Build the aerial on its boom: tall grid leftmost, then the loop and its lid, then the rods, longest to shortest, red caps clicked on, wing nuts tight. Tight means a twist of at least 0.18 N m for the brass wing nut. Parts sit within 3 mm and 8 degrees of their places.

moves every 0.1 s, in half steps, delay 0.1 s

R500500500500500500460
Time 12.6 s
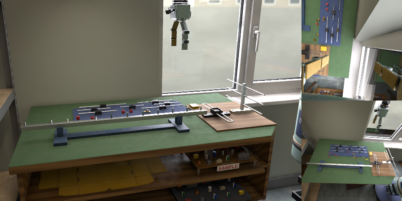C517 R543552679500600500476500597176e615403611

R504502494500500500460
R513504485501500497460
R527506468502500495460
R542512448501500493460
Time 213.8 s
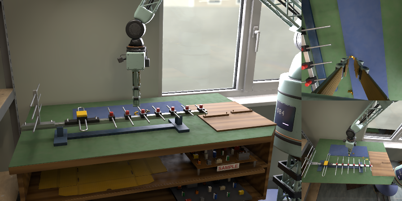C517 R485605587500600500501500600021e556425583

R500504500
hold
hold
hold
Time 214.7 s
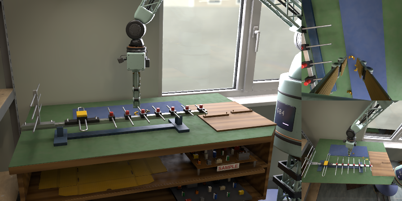C517 R485605587500600500500500600041e555426583

R502506499
R504516500500502500500
R506532499500504500500
R506542499500506500500
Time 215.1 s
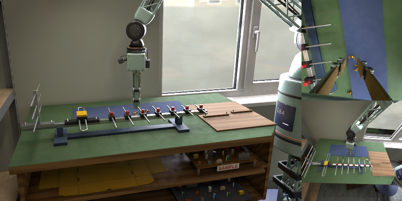C517 R486607587500600500500500600046e555426583

R504542498
R502534499
R502522499
R500514500
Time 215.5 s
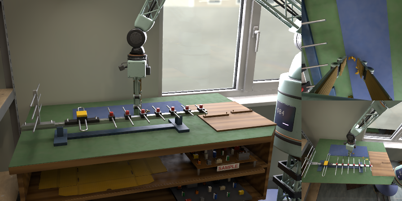C517 R486614587500600500503500600045e551431583

R500506500
hold
hold
R500504500500500500460
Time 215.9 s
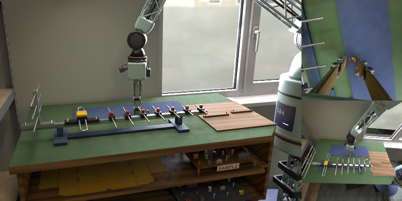C517 R487616587500600500503500600045e550432583

R500504500500500500460
R500504500500500500490
R501504502500500500490
R501502502500500500465
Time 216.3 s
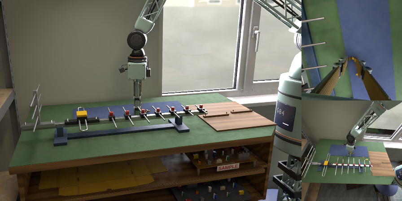C517 R486616587500600500503500600036e550432583

hold
R500502500
hold
R500496500
R500484500
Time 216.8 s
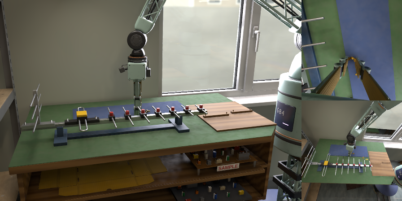C517 R487616587500600500503500600030e550433583

R498470501
R493462499498504501500
R488468499494514501500
R488476497486526502500
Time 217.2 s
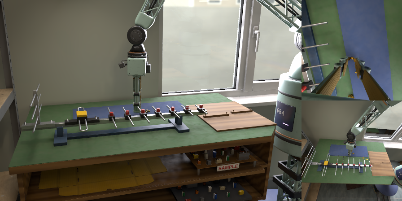C517 R486611587499600500504500600030e553429583

R483488497478540506500
R476496496471552509500
R470500496467558509500
R469502495464558508500
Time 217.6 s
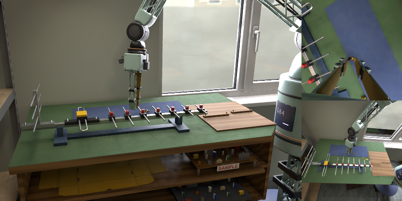C517 R482608586493599486535516592030e554428588

R467502495462558504500
R468504497461558501500
R468504497460558499500
R467504495458556500500
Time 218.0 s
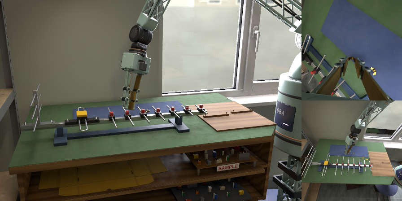C517 R475609585482593467569536563030e554431599

R467504495456554496500
R468502497454552490500
R469502495452550487500
R467504495451548485500
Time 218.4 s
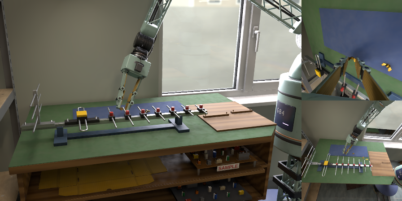C517 R469609584471582450588543519030e551437609

R467504495451546485500
R468502497448544482500
R472502496447540480500
R471504498449536480500
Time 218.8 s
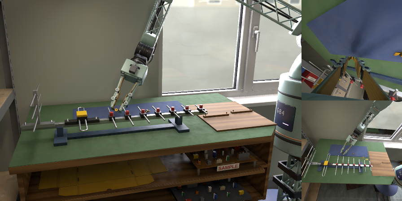C517 R462609582463566435593529476030e547448618

R474506496454532482500
R481508498460528485500
R487512500471520489500
R488520499481514493500
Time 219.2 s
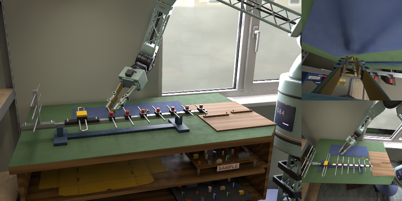C517 R457611582456551426587506452030e543460626

R492526497489506496500
R497524499
R498518501
hold
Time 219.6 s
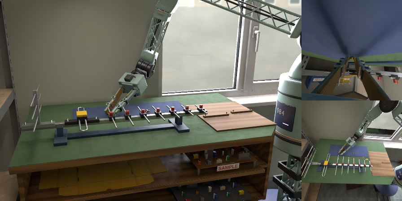C517 R456615581454547424586500448030e540468628

R500500500502502499500
hold
R500500500
R500502500500498500511
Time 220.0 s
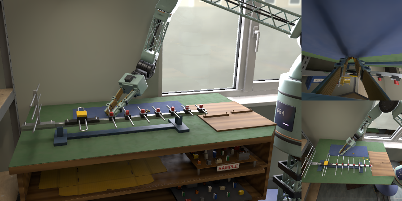C517 R456616581454547425585500447030e540468628

hold
R500500500
hold
hold
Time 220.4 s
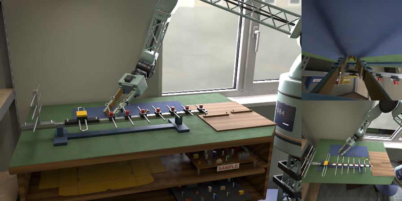C517 R456616581454547425586500448041e540468628

hold
R500494500
R500482500
R500466500
R500454500
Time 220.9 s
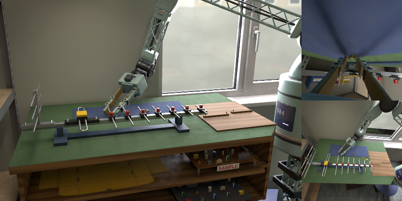C517 R456614581454547425585500448041e540467628

R499456498505496502500
R499468498517490508500
R499482498530480513500
R497488499541472518500
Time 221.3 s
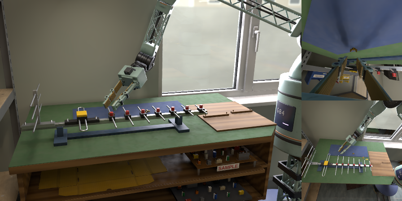C517 R456606581455550426587505451041e544458625

R497492499549468519500
R497496499551468520500
R498496496550464519500
R498498496551460516500
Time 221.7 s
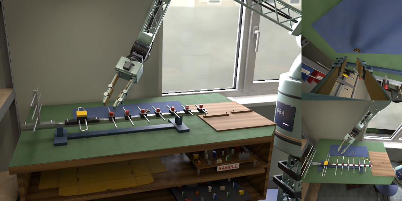C517 R455604581462566435592530476041e547448617

R497498497551456514500
R497500497550454512500
R497502497548452509500
R499502498546450505500
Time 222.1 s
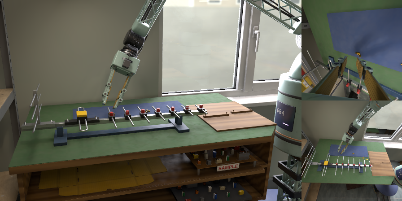C517 R455604581470580449590542513041e548440606

R497502499543448502500
R497502497543446502500
R498502496542446500500
R498500496540446495500
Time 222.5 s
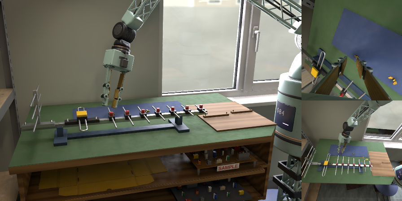C517 R454604580483593468571534561041e548438595

R497502499536448492500
R498504501532452492500
R502502499527458492500
R501502497523468492500
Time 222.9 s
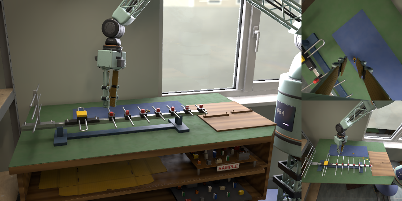C517 R454604580494599488542514590041e545440584

R499502498517476494500
R500502500512484497500
R501502502
R500504500502498499500
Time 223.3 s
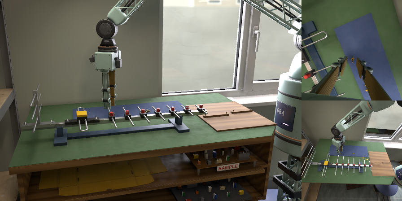C517 R454604580500600499525501597041e543443578

hold
hold
hold
hold
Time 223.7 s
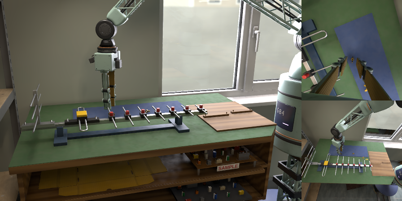C517 R454605580500600500524500597041e543443578

hold
R500500500500500500479
hold
hold
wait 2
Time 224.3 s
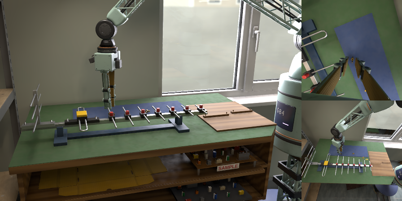C517 R453605580500600500524500597024e543443578

hold
R503506501
R503516503500498500500
R504528505500496500500
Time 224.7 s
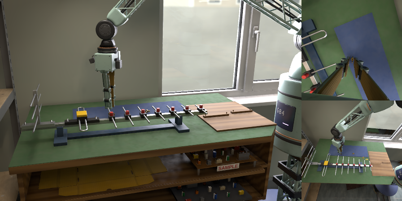C517 R454606580500600500523500597020e543443578

R503538503500496500500
R503538503500496500500
R501526502
R500512500
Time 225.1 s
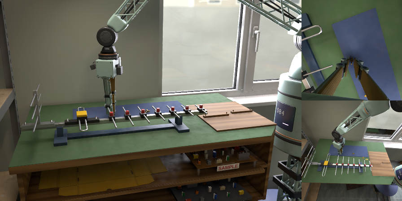C517 R455613580501600500521500598020e540447578

hold
R500502500
hold
hold
R500500500500500500480
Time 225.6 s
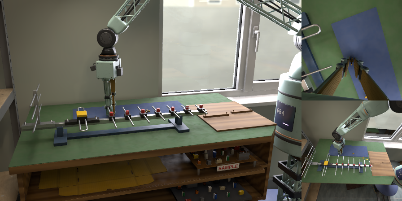C517 R454614580500600500521500598020e540448578

hold
hold
hold
hold
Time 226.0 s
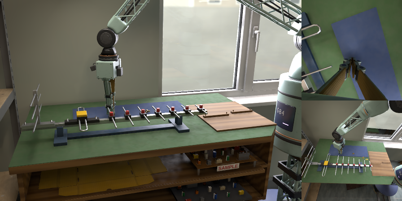C517 R454614580500600500521500598003e540448578

hold
R500494500
R501480497
R500466496500498500500
R498456490500494500500
